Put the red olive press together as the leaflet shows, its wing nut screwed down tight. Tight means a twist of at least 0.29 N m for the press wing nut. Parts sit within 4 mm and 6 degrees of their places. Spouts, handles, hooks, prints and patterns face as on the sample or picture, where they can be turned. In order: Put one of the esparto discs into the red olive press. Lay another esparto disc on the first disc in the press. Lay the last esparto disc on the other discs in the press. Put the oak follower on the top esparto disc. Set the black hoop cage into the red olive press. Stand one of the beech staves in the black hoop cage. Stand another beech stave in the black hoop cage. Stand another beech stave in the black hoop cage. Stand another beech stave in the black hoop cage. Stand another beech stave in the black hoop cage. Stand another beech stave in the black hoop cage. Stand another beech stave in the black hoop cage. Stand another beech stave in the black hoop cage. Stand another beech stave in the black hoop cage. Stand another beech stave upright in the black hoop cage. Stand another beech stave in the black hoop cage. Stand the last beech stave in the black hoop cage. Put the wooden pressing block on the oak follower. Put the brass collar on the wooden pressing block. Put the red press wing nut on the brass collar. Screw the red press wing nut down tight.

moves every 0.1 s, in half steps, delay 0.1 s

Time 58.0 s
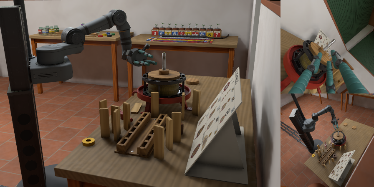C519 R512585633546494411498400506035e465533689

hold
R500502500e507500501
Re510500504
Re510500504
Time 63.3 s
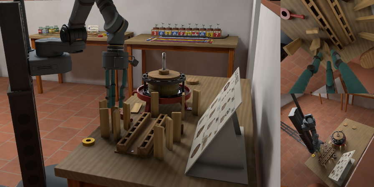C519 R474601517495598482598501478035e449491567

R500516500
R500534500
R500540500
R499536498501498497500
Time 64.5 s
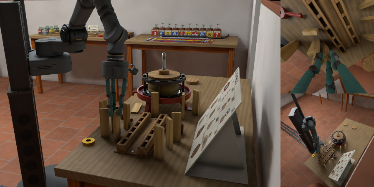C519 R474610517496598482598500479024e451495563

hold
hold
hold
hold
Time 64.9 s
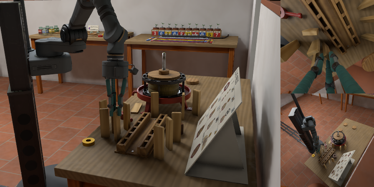C519 R474610517496598482598500479019e451495563

hold
R505476502500498500500
R515450505501492502500
R539430516503478501500
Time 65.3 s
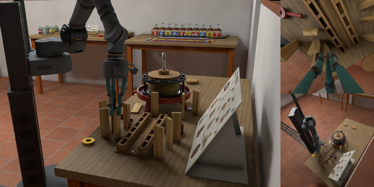C519 R474608517496598482598500480019e451494564

R563424532505462502500
R579430550505448502500
R584438563507440501500
R578444574506436500500
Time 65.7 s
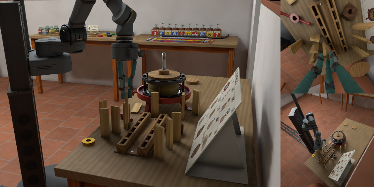C519 R487592523499599484600502507019e451489571

R571448583506432500500
R566448592504430498500
R563450595504430498500
R559452597503432497500
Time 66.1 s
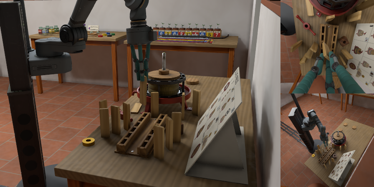C519 R503580541506599489584501555019e453485581

R559454595500432496500
R559456595500430496500
R558460593498434496500
R550474579498444494500
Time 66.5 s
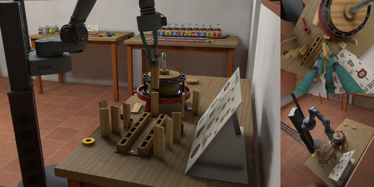C519 R516569562513599495544499590019e454483590

R540486566498452494500
R528496547500466496500
R519502529500480496500
R510502513499490498500
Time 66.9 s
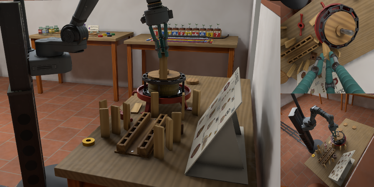C519 R525566577517599498509500600019e456483595

R502500504
hold
hold
hold
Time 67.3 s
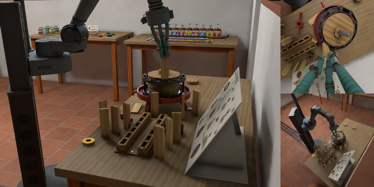C519 R526566579518598499505500600019e457483596

R497510499
R495522498502500499500
R497532497
R499542498
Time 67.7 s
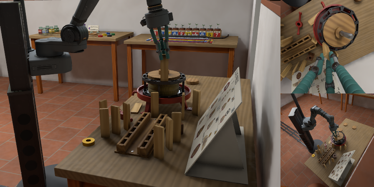C519 R526569579518598500505500600019e456483596

R502562499
R501578502
R500570500
R500550500
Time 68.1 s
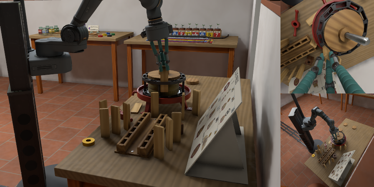C519 R526584579518598500505499600019e460486594

R498536501
R498528501
R500516500
hold
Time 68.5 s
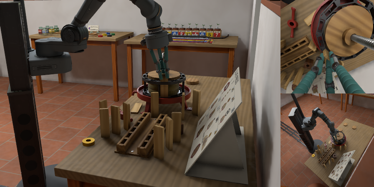C519 R525591579518598500505499600019e463488594

hold
R500502500500500500510
R500502500500500500509
hold
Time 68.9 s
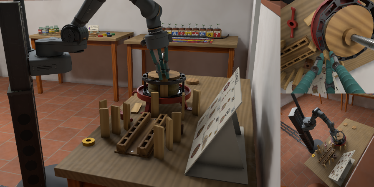C519 R525592579518598500505499600024e463488593

hold
R500486500
R498466501
R497454482499500498508
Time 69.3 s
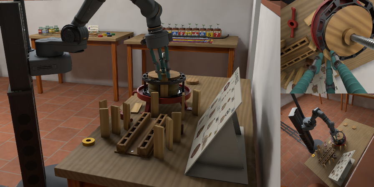C519 R525589579518598500505499600028e463488594

R497456451499502498500
R501472419500502496500
R507500396500502494500
R509520386500502494500
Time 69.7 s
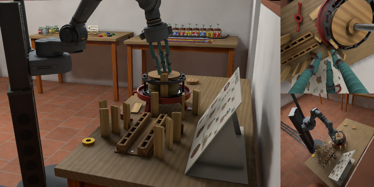C519 R525582566521598499506500600036e459486589

R509528386499502492500
R509532386499502492500
R509534386499502492500
R512536387498502490500
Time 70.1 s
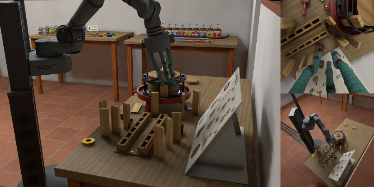C519 R527588541525597499507499600036e461494573

R513538391498502490500
R512540398499502492500
R510540409499502492500
R510534429
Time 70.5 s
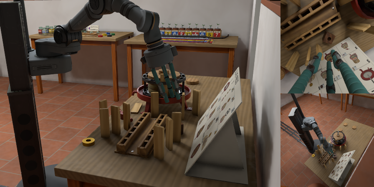C519 R530597518531595498508499600036e463508557

R509524453498500494500
R507514475
R502506490
hold
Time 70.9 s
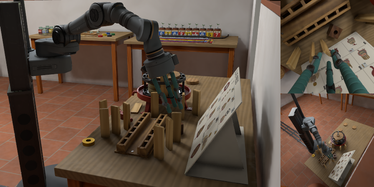C519 R531602509533594498508499600036e463519549

hold
hold
R504518500
R509536501
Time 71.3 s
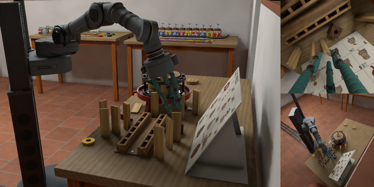C519 R531602509534594497508500600036e463519549

R509540501
R508532499
R504516498
hold
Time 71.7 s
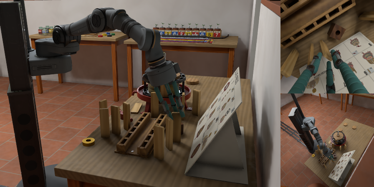C519 R533610509533594498508499600036e465524548

hold
R500500500500498500472
hold
R500500500500500500500
hold
